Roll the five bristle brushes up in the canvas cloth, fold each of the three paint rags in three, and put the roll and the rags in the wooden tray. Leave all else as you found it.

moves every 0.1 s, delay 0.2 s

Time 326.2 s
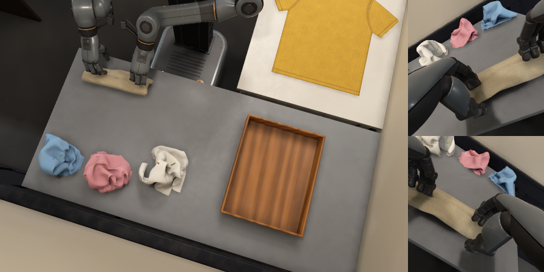C578 R403777378516598493477497403040t517519624i526575624m506575625r485575621e404714494 L436779371482598501518502598040t517481623i526425625m506425625r485425621e537719411

R502503505 L502503505
R503502507 L502502507
R503502507 L503502507
R502502507 L503502507
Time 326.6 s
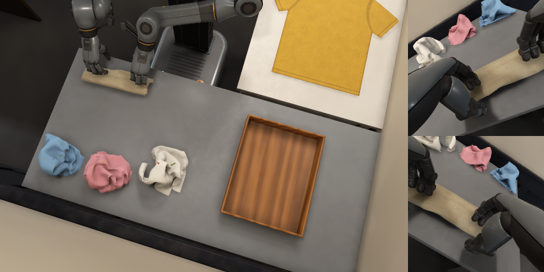C578 R403779380517598496477500403040t517519624i526575624m506575625r485575621e402714493 L436780373482598503518500598040t517481623i526425625m506425625r485425621e537719411

R502502507 L502503507501500499500
R502503507 L502503507
R502504507501500500500 L502503507501500500500
R502504508502500500500 L502503507501500500500
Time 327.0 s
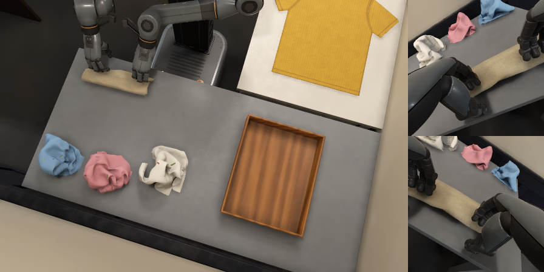C578 R404780383517598496477500403040t517519624i526575624m506575625r485575621e404713496 L437781376483599504518499598040t517481623i526425625m506425625r485425621e538720413

R502504508502500499500 L502503507501500500500e502499499
R502504507 L502504507502500500500e502499499
R502503507501500500500 L502504506
R503503507501500500500 L502503507501500499500
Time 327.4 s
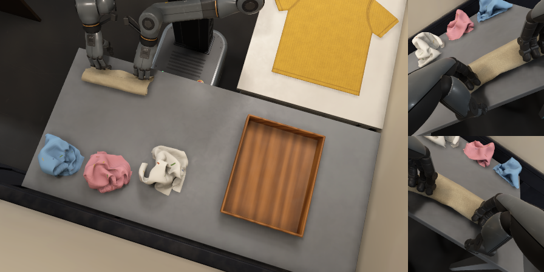C578 R405781386518598498477502403040t517519624i526575624m506575625r485575621e404712498 L438783379483598505518498598040t517481623i526425625m506425625r485425621e539720414

R503502508 L503502508
R503502509 L502502509
R502502509 L503502509
R502502509 L503501508
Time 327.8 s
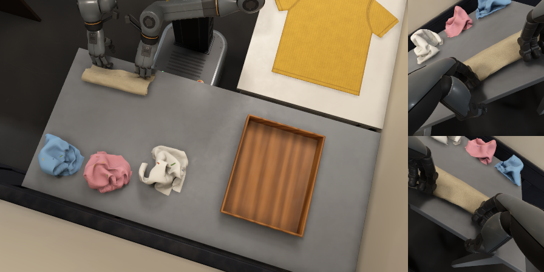C578 R406783390518598499477503403040t517519624i526575624m506575625r485575621e405711500 L439784382484599506518496598040t517481623i526425625m506425625r485425621e539720415

R502501508 L502501507
R502501506 L501502506
L501501503
hold
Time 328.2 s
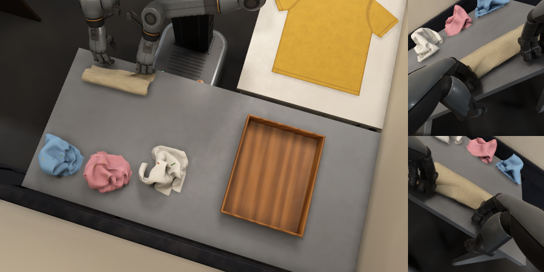C578 R407783393518598499477503403040t517519624i526575624m506575625r485575621e407710503 L440785386484599506518497598040t517481623i526425625m506425625r485425621e540720417

hold
hold
hold
hold
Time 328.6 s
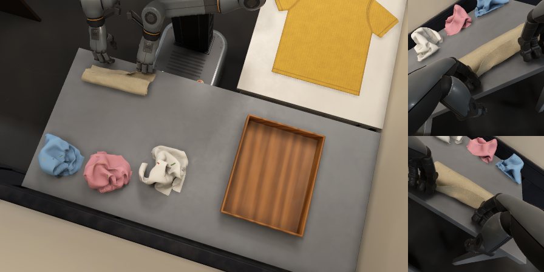C578 R407784394518598499477503403040t517519624i526575624m506575625r485575621e407709504 L440785386484599506518496598040t517481623i526425625m506425625r485425621e541720418

R501496500t500495500i500505501m500505500r500505500 L502496500
R502491500t500489500i501510501m500511500r499510500 L503492499
R502485500t500484500i501515500m500515500r499515500 L506487498
R504482499t500482500i502516500m500517500r498517500 L508483498
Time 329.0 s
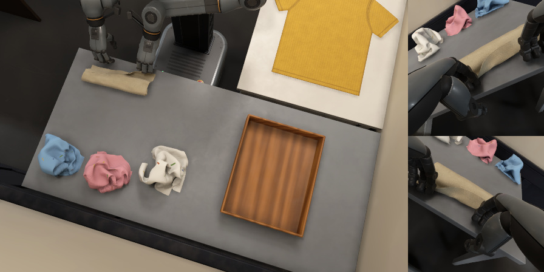C578 R408782394518598499477503403045t517516624i526578625m506578625r485578621e407709504 L440784386484599506518496598040t517481623i526425625m506425625r485425621e541720418

R509483497500498501500t500482500i502517500m500517500r499515499 L513482495
R515487496500496501500t500486499i501511500m500514500r499514500 L520485492e521493495
R522493495500493502500i501507499r499508500 L527489488e527490494
R528498494499491503500i500503499r500505500 L532492484499500501500e530487496
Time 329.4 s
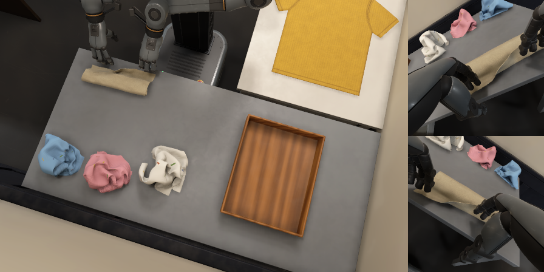C578 R410775393517599499479503402088t517495623i528600625m506599625r483598621e407709505 L445777384484599506518497598040t517481623i526425625m506425625r485425621e546719418

R531501493499490503500 L534493483e532484497
R531501493499490503500t500499500 L534494484499500500500e530482497
R531501493500490503500 L535494484499500500500e530481498
R531502493500491503500 L534494484499500500500e529480498
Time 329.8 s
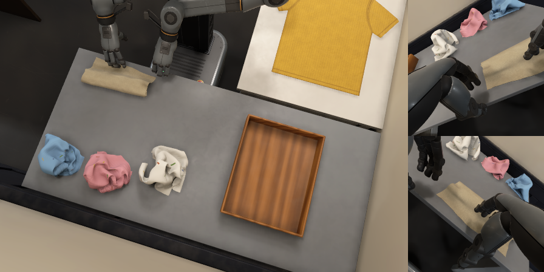C578 R421774391513599500490501401096t517489623i529603625m506604625r482605621e408710503 L457773379483598505518498598040t517481623i526425625m506425625r485425621e558713416

R530502493499491502500 L532494484499500500500e527479498
R526503494499492502500 L529495486499500500500e523480499
R518507497499494502500 L520496490e516485499
R510510498 L511498495
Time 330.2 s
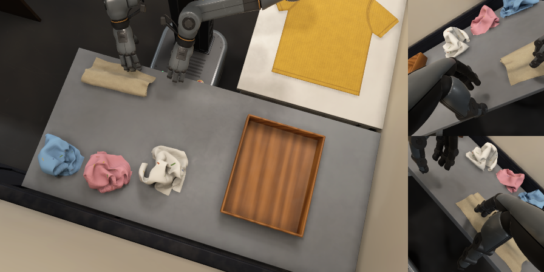C578 R436775388508600501506500400096t517489622i529603625m506604625r482605621e410713498 L474771371483598504518499598040t517481623i526425625m506425625r485425621e571704415

R503513499500499500500 L504499498
R500515500
R499512501
R500507500
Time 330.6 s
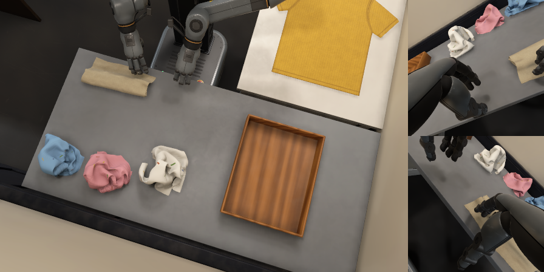C578 R439780387506600501510500401096t517489622i529603625m506604625r482605621e412715495 L478770369483598503518500598040t517481623i526425625m506425625r485425621e576700415

R500504500
R500501500
hold
hold
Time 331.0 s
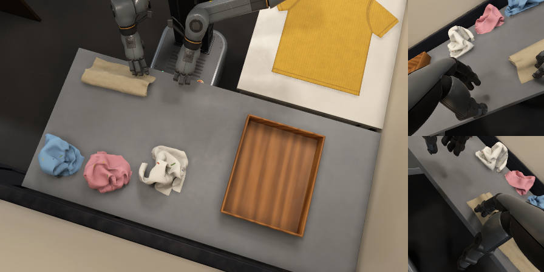C578 R439783387507600501510500400096t517489622i529603625m506604625r482605621e412715495 L478770369483598503518500598040t517481623i526425625m506425625r485425621e575700415

R499497500t500507501i500495500m500496499r500495500 Lt500498500i500502500r500502500
R498493501t500513501i499490500m500490499r501489500 Lt500493499i500505499m500502499
R496489501t500513501i499490500m500489500r501488500 Lt500498500i500502500m500501500
R495486501i499494498m500487500r501489500 Lt500493499i500504499m500503500
R493485501i499493499m500488500r501488500 L498500500t500502500i500498500m500501500
R490486500500501499500i499490500m500488500r501488500 L494501500
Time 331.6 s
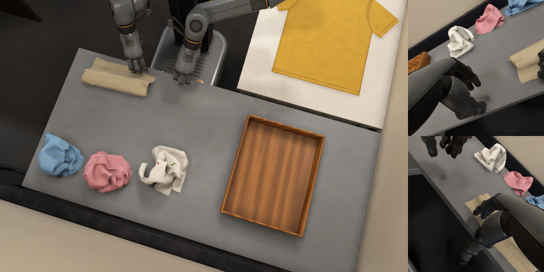C578 R438780387507600501510500400079t516499623i528592626m506596624r483595621e411714496 L478770369483598503518500598033t517477623i526429624m506426624r485426621e575700415

R483490497500504499500t500502498i499488500m500488500r501488500 L484502501499501500500t500504501
R475494494499506498500t500508499i499488500m500489500r501489500 L474503501
R470497493499507498500t500511500i500495500m500495500r500495500 L466503500
R467499492499508498500t500512500i500495500m500496500r500496500 L463504500499501500500e471519491
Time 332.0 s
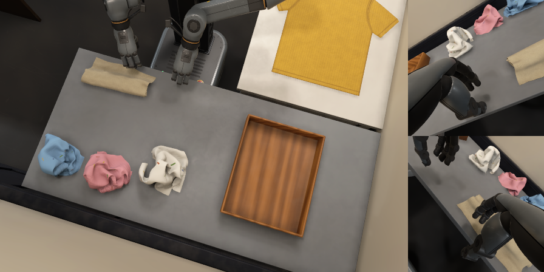C578 R434775387508600500507500400061t517504624i527582625m506581625r484580621e408713497 L475770369483599503518500598035t517479623i526427624m506427624r485427621e573702415

R466499491499509497500t500501500i500499500m500499500 L462504501499502501500e470517490
R467499491499509497500t500506499i499493499m500496499 L462504501e469516492
R467499491499508498500t500501500i500499500m500499500 L462503501499501500500e467515493
R467499491499508498500t500505500 L463504501499502500500
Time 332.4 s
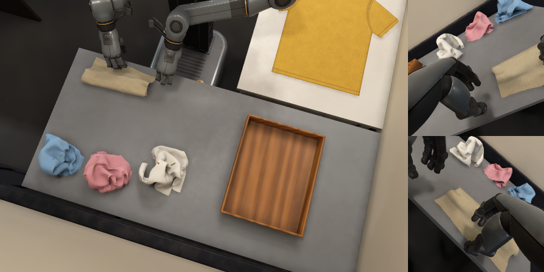C578 R420774383512599498495498400042t517515624i526574625m506574624r485574621e405713496 L459772369483598502520501598036t517480624i526427624m506427624r485427621e560711411

R468499491499508498500t500507500i500498500m500499500 L463504500
R470500492499508498500t501516497i499492498m500496499 L466504500
R479504494499506499500t500502500i500499500m500500501 L474506501499501500500
R488507496500503499500t500496501i500504501m500502501 L482509501
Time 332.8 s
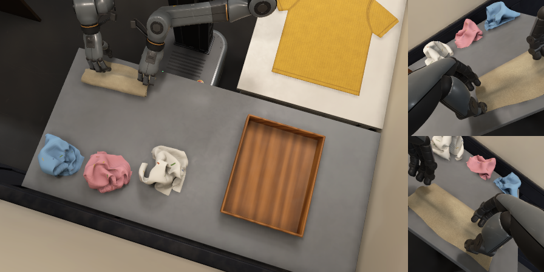C578 R407773379514599495484497401038t517518624i526573625m506573624r485573621e401713494 L445774369483598502522502598036t517480624i526427624m506427624r485427621e545716409

R495508498 L489509500
R499509499 L493509499500500501500e493500497
R500508499 L496508499
R500506499 L497506500
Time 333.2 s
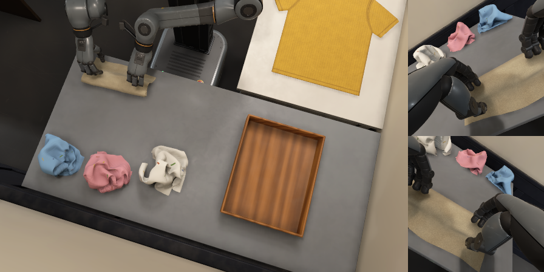C578 R399775377516598494477497403033t517522623i526572625m506572625r485573621e400714492 L434777369483599501523503597036t517480624i526427624m506427624r485427621e536719408

hold
hold
Lm500500501
hold
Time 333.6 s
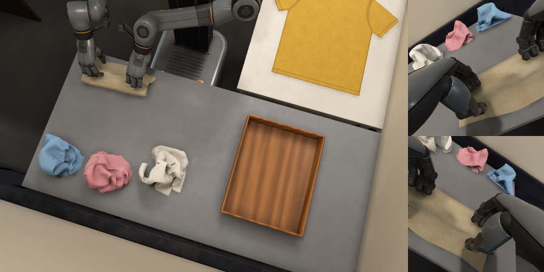C578 R399778376516598494478497403036t517520624i526573625m506573625r485573621e400714491 L432780369482598501523503597036t517480624i526427624m506427624r485427621e535718407

hold
R500502500 L500502500
R500504500 L500504500m500499500
R500504500m500501500 L500505500
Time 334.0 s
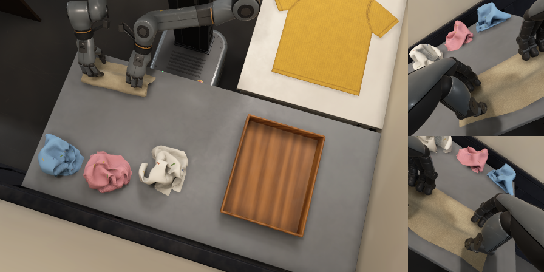C578 R399778377516598494477497403036t517520624i526573625m506573625r485573621e401714491 L432780369482598501523503597036t517480624i526427624m506427625r485427621e535718407

R500505500m500502500 L500505500
L500505500
Rm500503501 Lm500497501
Rm500504502
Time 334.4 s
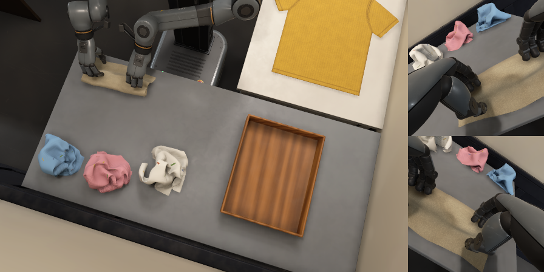C578 R399779377516598493477497403035t517520624i526573625m506571624r485573621e401715491 L432780369482598500523504597035t517480624i526428624m506429624r485427621e535719408

Rm500505502 L501505499i500499501
Ri500500499 Lm500496501
Rm500505502
Rm500506503
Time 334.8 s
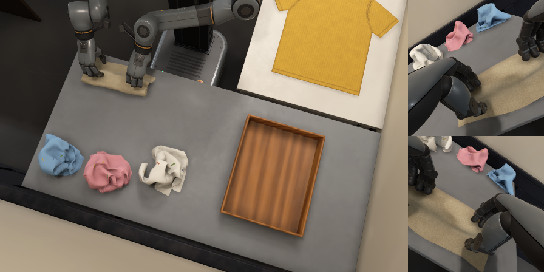C578 R399779377516598493477497403035t517520624i526573625m506571623r485573621e401715491 L432780369482598500523504597035t517480624i526428624m506428624r485427621e535719408

Li500499500m500497502
Rr500500499
Li500499500
Rm500506503
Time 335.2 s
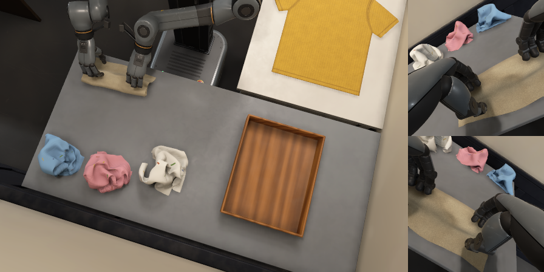C578 R399779377516598493477496403035t517520624i526573624m506572624r485573621e401715491 L432780369481598500523504597036t517480624i526427625m506427624r485427621e535719408

Rr500500501 Lm500496502
R500504498m500507502 L500505498
R499504496 L499504496
R498503493 L498503492
R497504490m500507502 L497503489i500499500
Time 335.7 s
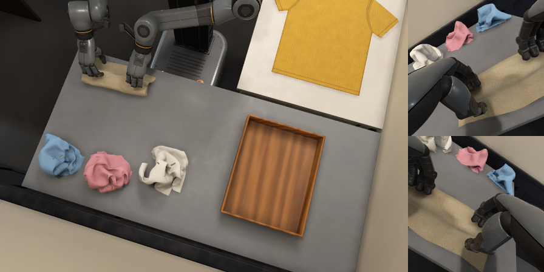C578 R399779377516599493477496403036t517520624i526573624m506572625r485573621e401715491 L432780369482598500523504597036t517480624i526427625m506428624r485427621e535719408

R496505488 L496503488m500496501
R496505488 L497504488i500501500
R496505488m500505502 L497504487i500501500m500496501
R496501487500500500500m500501501 L496501487m500499500
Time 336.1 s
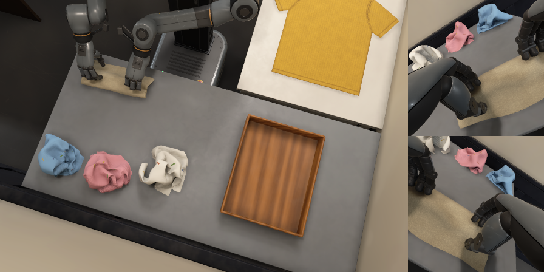C578 R398779373516598493477496403037t517520624i526573624m506574625r485573621e400716487 L431780365482598500523504597037t517480624i526426625m506427625r485427621e533718406

R497499489m500496499 L496499489m500502499
R497499489m500494498 L497499489m500503499
R496500488 L497500488e496497491
R496500488 L496500488
